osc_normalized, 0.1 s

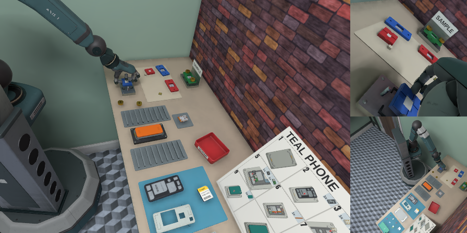R 253 -420 26, 2 0 -100, 36 -93 0, 23, tips 16 20 107, 17 72 108, 6 44 63. Base. Camera -521 -572 665, 68 -9 -72, 3 -99 15

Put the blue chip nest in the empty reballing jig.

[0.000, -0.001, -0.015, -0.011, -0.007, -0.001, 0.83, 0.000, 0.000, 0.000, 0.000, 0.000, 0.000, 0.000, 0.000, 0.000, 0.000, 0.000, 0.000]
